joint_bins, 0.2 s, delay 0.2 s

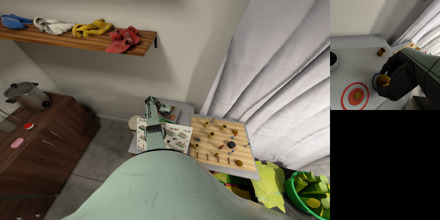R joints -6 38 41 -37 -78 94, 723 -29 877, 1 -1 -100, 18 -98 1, 31, tips 18 30 148, 31 80 150, 7 81 150, -13 51 68. Torso joints 793. Base. Camera 103 30 1767, 60 -6 -80, -7 -100 2

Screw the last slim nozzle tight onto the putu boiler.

128 125 133 126 129 125 73 128 125 128 128 130 128 128 130 128 128 128 128 128 128 128 128
